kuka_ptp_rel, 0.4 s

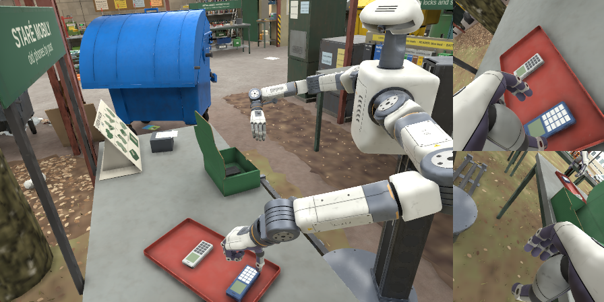R joints 58 59 -67 69 122 -86 -100, 509 -355 851, -3 14 -99, -22 96 14, 52, tips 15 13 124, 21 80 125, 4 80 126, -13 80 121, -28 83 109. L joints 48 93 -67 93 117 -38 -40, 469 524 890, 2 -2 -100, -91 42 -2, 66, tips 15 -7 125, 23 -88 125, 7 -88 125, -10 -40 66, -21 -39 60. Torso joints 682. Base. Camera 367 1088 1499, 20 -87 -45, -98 -20 -6

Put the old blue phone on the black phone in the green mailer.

R: PTP_REL {A1 0.02, A2 0.01, A3 -0.01, A4 0.10, A5 -0.03, A6 0.04, A7 0.09}
R: GRIP(52.1)
L: PTP_REL {A1 -0.07, A2 -0.29, A3 0.16, A4 -0.97, A5 -0.24, A6 -0.45, A7 0.09}
L: GRIP(66.5)
